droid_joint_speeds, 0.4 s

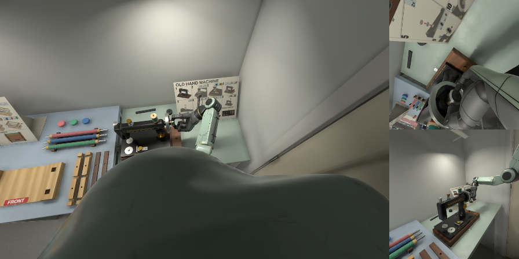R joints 34 18 73 50 -112 84, 556 -62 207, 23 97 -1, -13 2 -99, 20, tips 22 29 129, 23 83 131, 8 54 76, -14 51 67. Torso joints 821. Base. Camera 90 -24 982, 43 -17 -89, -36 -93 0

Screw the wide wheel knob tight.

[0.12, -0.33, 0.33, 0.22, 0.59, -0.98, 0.75, -0.002, -0.016, 0.000, -0.003, 0.015, -0.002, 0.000, 0.000, 0.005, 0.000, 0.000, 0.004, 0.000, 0.000, 0.000, 0.000]
